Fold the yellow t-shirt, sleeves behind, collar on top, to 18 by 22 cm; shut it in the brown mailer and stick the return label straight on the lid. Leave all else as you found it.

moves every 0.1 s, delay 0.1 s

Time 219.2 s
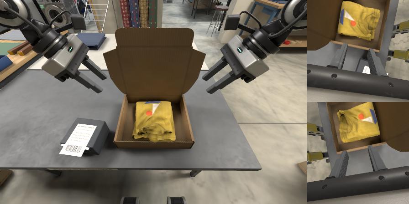C548 R541558323450586508501491600044e620515267 L460559323550586508500509400045e381512269 E500548

R516482520497500502500 L484482520498500498500
R516482520498500502500 L484482520498500497500
R516482520498500502500e493492508 L484481521498500497500
R515483520498500502500 L485482521497500498500e508493509
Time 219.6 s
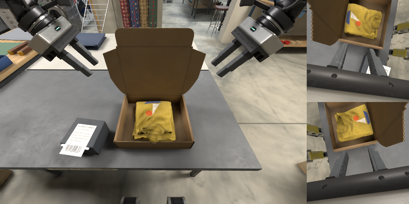C548 R548551331447585505501495600044e618514270 L453551332553585504500505400045e383511271 E500548

R509489521498500502500 L491489521e511492512
R502496522 L499496521499500499500
R499500522499500501500 L502500522499500499500
R498499522499500501500 L502499522499500499500
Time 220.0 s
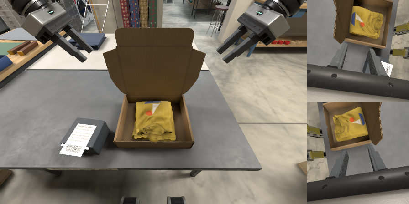C548 R552545340445583502501498600044e614511275 L449545341555584502499502400045e387509276 E500548

R499499521499500501500 L501499521499500499500
R499499521499500501500 L502500522499500499500
R499500522499500501500 L502500522499500499500
R498500521499500501500 L502499520499500499500
